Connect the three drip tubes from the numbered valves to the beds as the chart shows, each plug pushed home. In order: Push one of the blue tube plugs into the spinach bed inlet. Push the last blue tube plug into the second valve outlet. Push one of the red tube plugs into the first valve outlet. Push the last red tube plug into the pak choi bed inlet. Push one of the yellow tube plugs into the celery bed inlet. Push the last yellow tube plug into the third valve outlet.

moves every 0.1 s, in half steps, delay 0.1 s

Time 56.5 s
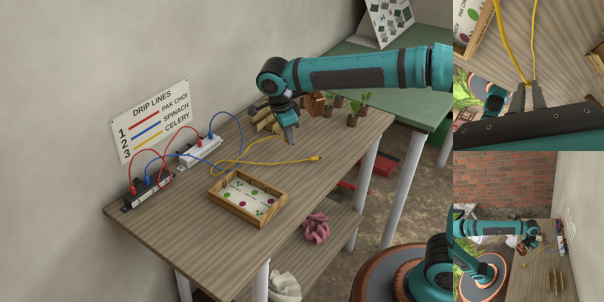C539 R537690494519598504475500597014

R380490506483494560500
R378490507483494560500
R374490507483494560500
R372492508482494558500
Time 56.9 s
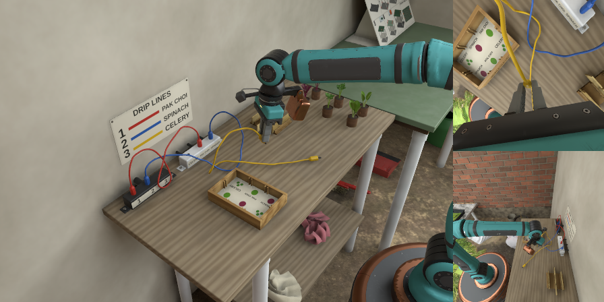C539 R517688495484599495471500596014

R368496513482494554500
R364498514484494548500
R362506520487496538500
R367516524493498526500
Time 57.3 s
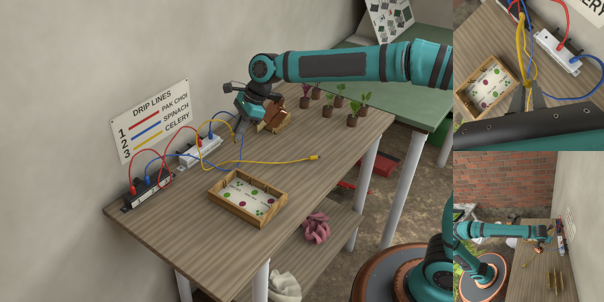C539 R494687497455588484467500595014

R383530530
R404542532
R430546530
R451542527
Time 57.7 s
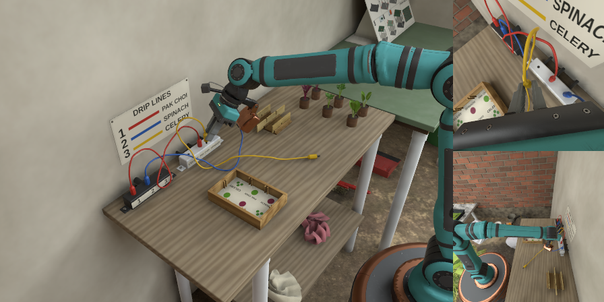C539 R473692501446582481466500594014

R470530520
R481520512
R492510506
hold
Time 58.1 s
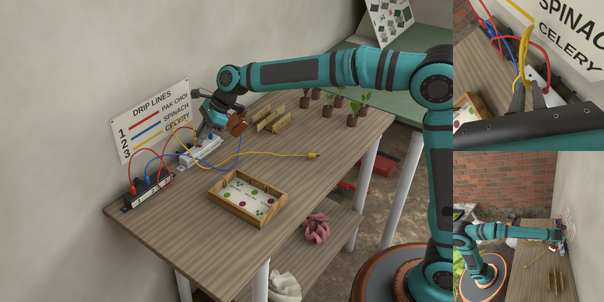C539 R466698505446582481466500594014

hold
hold
hold
hold
